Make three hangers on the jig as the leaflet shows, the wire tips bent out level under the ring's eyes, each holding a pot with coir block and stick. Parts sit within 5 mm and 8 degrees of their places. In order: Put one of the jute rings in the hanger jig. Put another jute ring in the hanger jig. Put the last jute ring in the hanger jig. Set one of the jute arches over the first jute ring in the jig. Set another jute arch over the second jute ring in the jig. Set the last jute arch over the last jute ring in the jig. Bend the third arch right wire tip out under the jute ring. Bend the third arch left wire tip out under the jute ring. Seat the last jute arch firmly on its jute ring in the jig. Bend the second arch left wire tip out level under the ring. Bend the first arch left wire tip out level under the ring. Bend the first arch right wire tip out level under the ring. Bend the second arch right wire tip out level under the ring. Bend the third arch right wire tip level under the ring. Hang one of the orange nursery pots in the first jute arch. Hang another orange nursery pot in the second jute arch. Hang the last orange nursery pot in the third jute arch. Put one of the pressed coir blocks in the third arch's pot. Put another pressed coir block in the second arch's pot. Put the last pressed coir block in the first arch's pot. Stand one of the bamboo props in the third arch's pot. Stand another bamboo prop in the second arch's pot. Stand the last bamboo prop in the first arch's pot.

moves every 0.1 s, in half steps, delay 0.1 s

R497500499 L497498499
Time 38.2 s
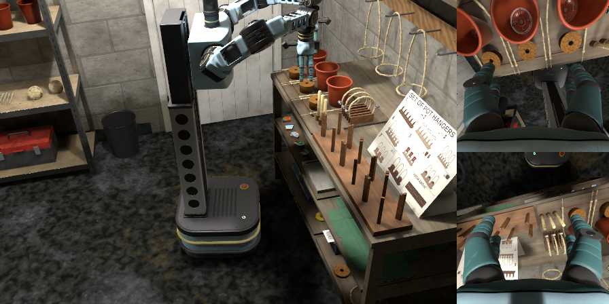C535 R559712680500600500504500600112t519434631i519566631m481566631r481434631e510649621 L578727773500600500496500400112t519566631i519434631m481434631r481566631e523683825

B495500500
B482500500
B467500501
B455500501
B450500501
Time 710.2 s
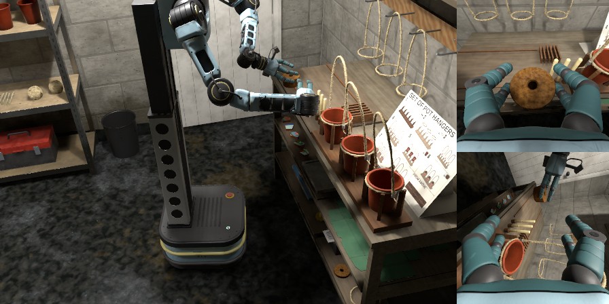C535 R552725652501538592519409537100t519442631i519558631m481558631r481442631e476691607 L551737725589544512513500401062t519539631i519461631m481457631r481542631e505677786

Lm500531495
Lr500469495
L498498504m500532494r500468494
hold
Lm500533494r500467494
Lm500534494
Lr500466493
Lm500535493
Lr500465493
Lm500536493 B500499500
Lm500536492r500464492 B501498500
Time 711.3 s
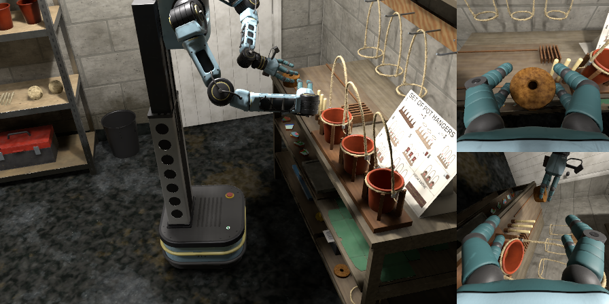C535 R552725652501538592519409537100t519442631i519558631m481558631r481442631e476691607 L551737725589544512513500401062t519539631i519461631m481458631r481542631e505676786

Lm500537492r500463492 B501496500
B501495500
Lm500538491r500462491 B501493500
B502492500
Lm500539491r500461491 B502491500
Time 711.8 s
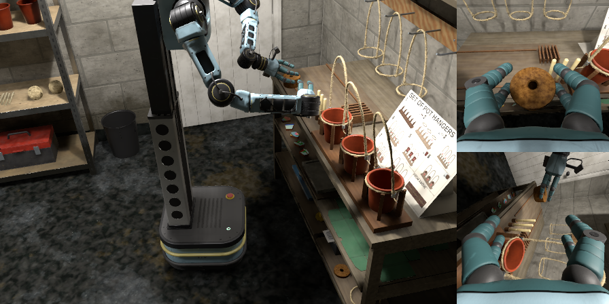C535 R553725650501538592519409537100t519442631i519558631m481558631r481442631e477691604 L551737723589544512513500401062t519539631i519461631m481458631r481542631e506676784

Lr500460490 B502491500
Lm500540490 B503491500
B503491500
Lm500541490r500459490 B502490500
Lm500541489 B502490500
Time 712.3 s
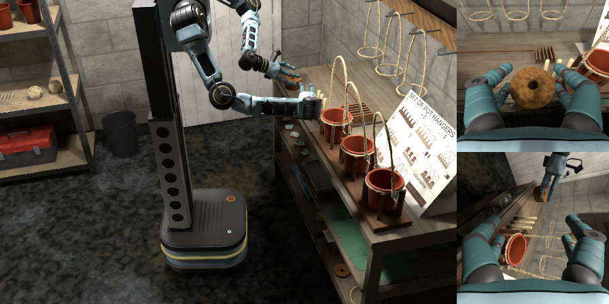C535 R554726644501538592519409537100t519442631i519558631m481558631r481442631e478691598 L553737717589544512513500401062t519539631i519461631m481458631r481542631e507676777

Lm500542489r500458489 B502491500
B502492500
B502493500
Lm500543489r500457489 B502494500
B501495500
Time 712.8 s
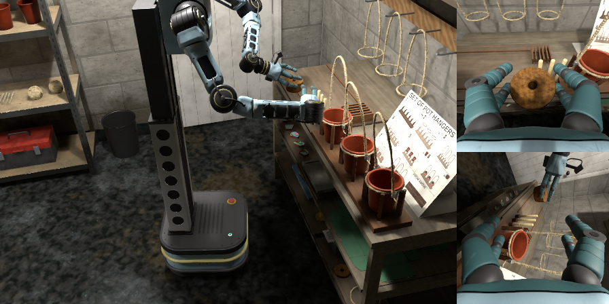C535 R555725639501538592519409537100t519442631i519558631m481558631r481442631e479691594 L553737712589544512513500401062t519539631i519461631m481458631r481542631e508676773

hold
B500499500
B501499500
B501498500
B501497500
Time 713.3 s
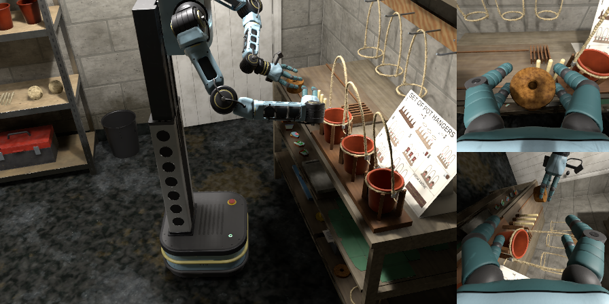C535 R555725638501538592519409537100t519442631i519558631m481558631r481442631e479691593 L554737711589544512513500401062t519539631i519461631m481458631r481542631e508676772

B501496500
B501494500
B502492500
B502492500
B502491500
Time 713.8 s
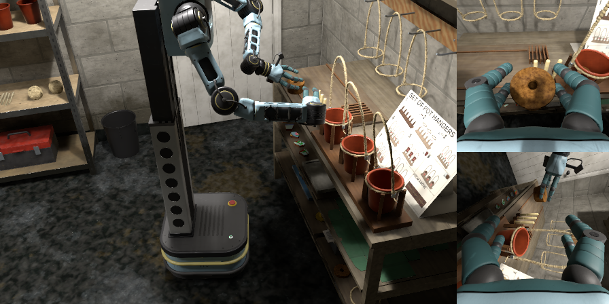C535 R556725636501538592519409537100t519442631i519558631m481558631r481442631e480691590 L554737709589544512513500401062t519539631i519461631m481458631r481542631e509676769

B502491500
B503490500
B503490500
B502490500
B502491500
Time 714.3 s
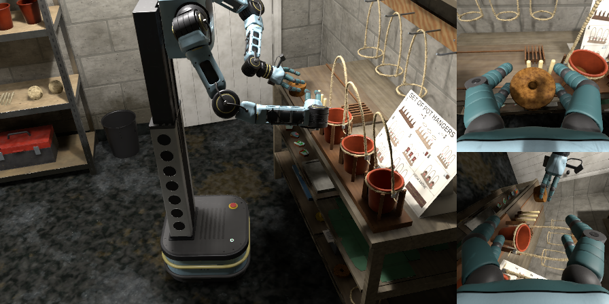C535 R557725630501538592519409537100t519442631i519558631m481558631r481442631e481691585 L555737703589544512513500401062t519539631i519461631m481458631r481542631e510676764

B502492500
B502493500
B501494500
B501496500
B501497500
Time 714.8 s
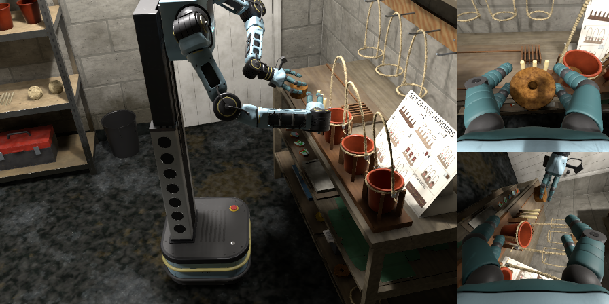C535 R558726626501538592519409537100t519442631i519558631m481558631r481442631e482691580 L556737699589544512513500401062t519539631i519461631m481458631r481542631e511676760

hold
hold
B500499500
B501497500
B501495500
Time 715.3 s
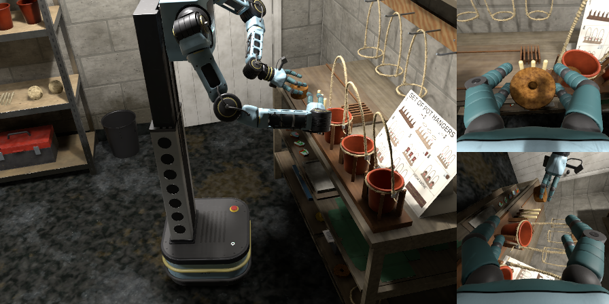C535 R558725625501538592519409537100t519442631i519558631m481558631r481442631e482691580 L557737698589544512513500401062t519539631i519461631m481458631r481542631e511676759

B501493500
B502492500
B502492499
B502491499
B502491500
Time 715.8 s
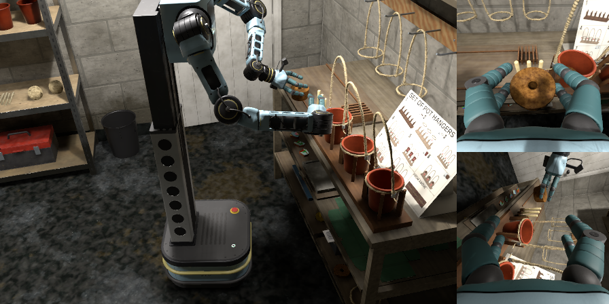C535 R559726621501538592519409537100t519442631i519558631m481558631r481442631e483691575 L557737694589544512513500401062t519539631i519461631m481458631r481542631e512676754

B503491501
B503490500
B502490500
B502491500
B502492500
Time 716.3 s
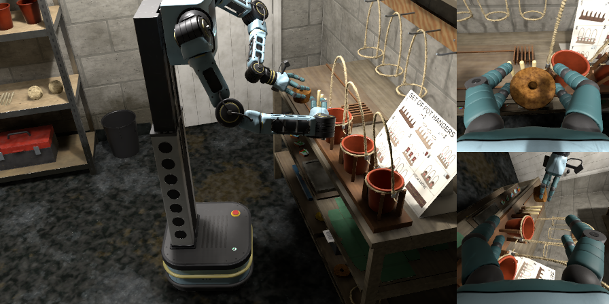C535 R560726616501538592519409537100t519442631i519558631m481558631r481442631e484691571 L558737689589544512513500401062t519539631i519461631m481458631r481542631e513676750

B502493500
B501494500
B501496500
B501497500
hold
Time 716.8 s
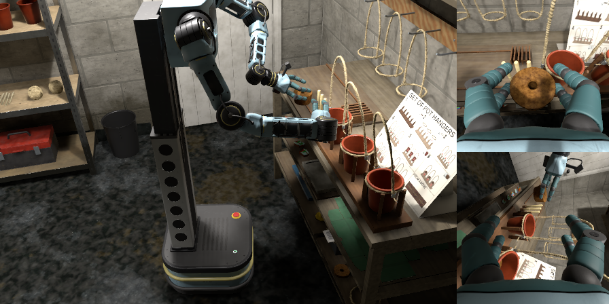C535 R561726612501538592519409537100t519442631i519558631m481558631r481442631e484691567 L559737685589544512513500401062t519539631i519461631m481458631r481542631e513676746

hold
B500499500
B501497500
B501495500
B502493500
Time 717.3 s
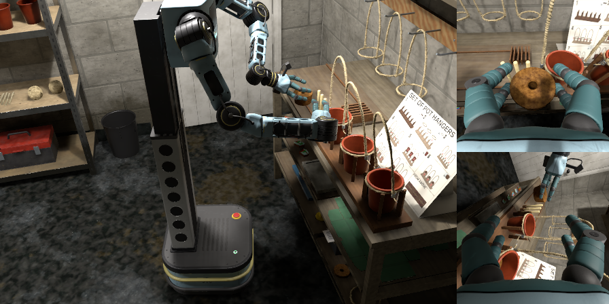C535 R561725611501538592519409537100t519442631i519558631m481558631r481442631e485691565 L559737684589544511513500401062t519539631i519461631m481458631r481542631e514676745

B502492500
B502492500
B502491500
B502490500
B502490500
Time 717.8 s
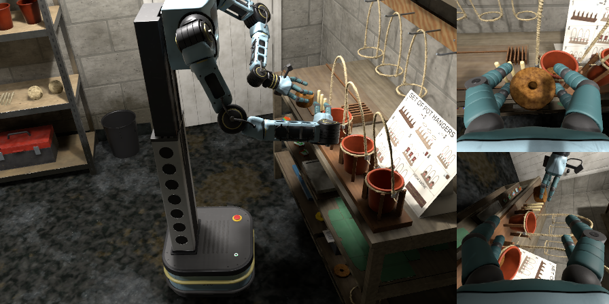C535 R562725607501538592519409537100t519442631i519558631m481558631r481442631e486691561 L560737680589544512513500401062t519539631i519461631m481458631r481542631e515676740

B503491500
B503491500
B502491500
B502492500
B502493500
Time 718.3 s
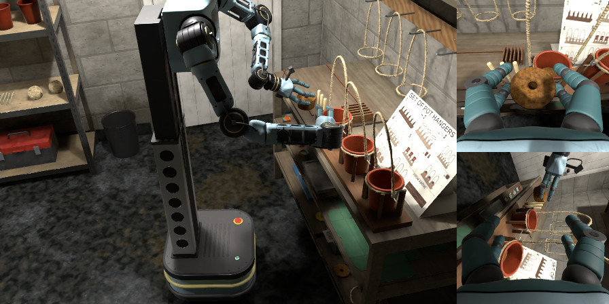C535 R563726602501538592519409537100t519442631i519558631m481558631r481442631e487691556 L561737675589544512513500401062t519539631i519461631m481458631r481542631e516676736

B501494500
B501496500
B501497500
hold
hold
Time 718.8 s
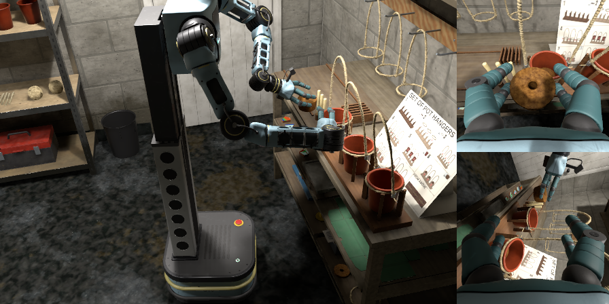C535 R563725599501538592519409537100t519442631i519558631m481558631r481442631e487691553 L562737672589544512513500401062t519539631i519461631m481458631r481542631e516676733

B500499500
B501497500
B501495500
B501493500
B502492500
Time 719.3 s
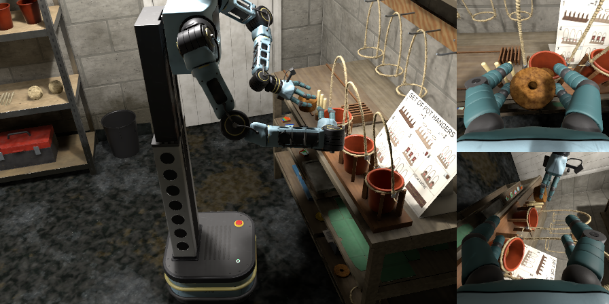C535 R564725597501538592519409537100t519442631i519558631m481558631r481442631e488691551 L562737671589544512513500401062t519539631i519461631m481458631r481542631e517676731

B503491500
B502491500
B502491500
B502490500
B503490500
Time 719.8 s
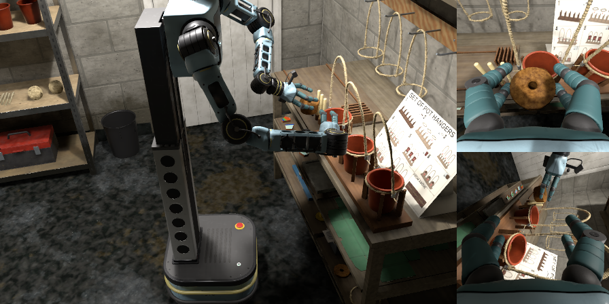C535 R565726593501538592519409537100t519442631i519558631m481558631r481442631e489691547 L563737666589544512513500401062t519539631i519461631m481458631r481542631e517676727

B502491500
B502492499
B502492500
B502493500
B501494500
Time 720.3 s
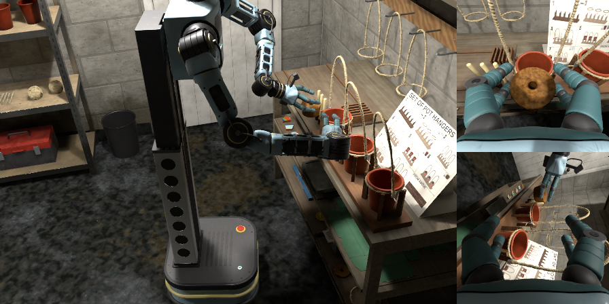C535 R566725588501538592519409537100t519442631i519558631m481558631r481442631e490691542 L564737661589544512513500401062t519539631i519461631m481458631r481542631e519676722

B501496500
B501497500
hold
hold
B500498500
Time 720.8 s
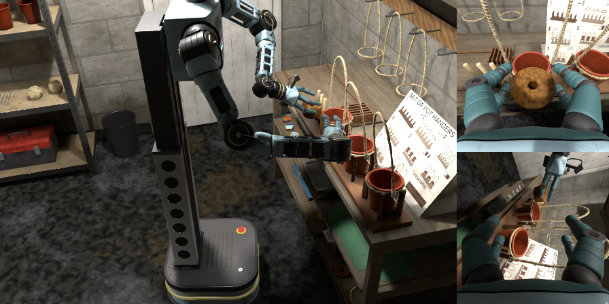C535 R566726585501538592519409537100t519442631i519558631m481558631r481442631e490691540 L565737658589544512513500401062t519539631i519461631m481458631r481542631e519676719

B501496500
B502495500
B502494500
B502492500
B502491500
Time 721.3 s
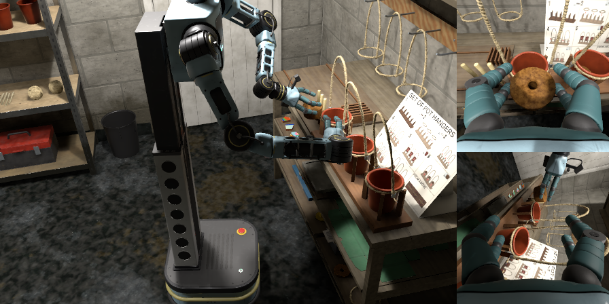C535 R567726583501538592519409537100t519442631i519558631m481558631r481442631e491691537 L565737656589544511513500401062t519539631i519461631m481458631r481542631e520676716

B502491500
B502491500
B502490500
B502490500
B502491500
